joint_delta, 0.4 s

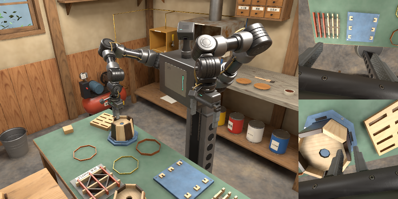R joints 113 18 -122 113 -64 11 -8, 478 -168 136, 1 -7 -100, 16 -98 8, 24. L joints -5 140 11 102 -78 49 115, 381 506 424, 0 0 -100, 0 -100 0, 110. Torso joints 734. Base. Camera 973 1084 920, -46 -77 -45, -85 53 -3

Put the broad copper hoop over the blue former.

R529501518503485535502500 L499500500499500500500500 B500500500
